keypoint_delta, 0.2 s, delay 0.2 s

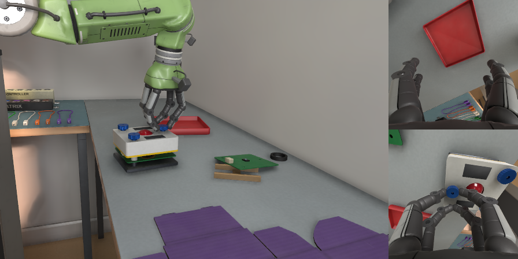R -78 178 724, -13 98 16, -79 -1 -61, 19, tips 19 -18 146, 18 17 146, -18 4 146, -18 -7 146. L -85 100 1041, 0 100 0, -24 0 -97, 126, tips 18 74 147, 18 -74 147, -18 -74 147, -18 74 147. Base. Camera 270, 1 26 97, 100 -4 0

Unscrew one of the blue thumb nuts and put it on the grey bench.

R502501508450499457514499457t500509497i500486495m500486493r500513494 L500500500500500500500500500 B500500500
